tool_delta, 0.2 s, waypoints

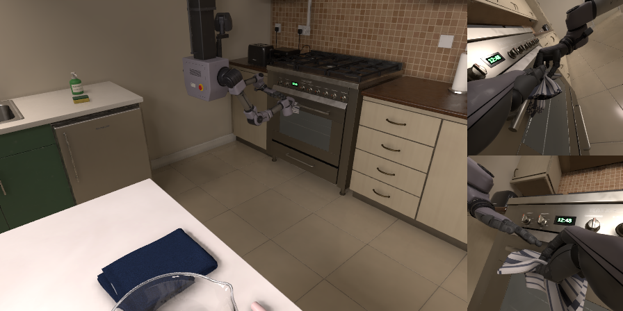R 401 854 2581, -2 53 85, 38 -78 50, 3, tips 18 36 124, 21 55 126, 5 53 124, -12 43 55, -28 40 51. L 311 869 2662, 28 94 -19, -79 34 51, 29, tips 56 -104 74, 30 -143 97, 5 -153 102, -20 -144 97, -44 -119 89. Base. Camera 1551, -1 45 89, 100 3 0

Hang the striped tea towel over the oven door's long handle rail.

R500501500500500500497t499521492i499487495m500494497r500499500l500500501 L500500501500500500499t500500500i500500500m500500500r500500501l500498497 B500500500
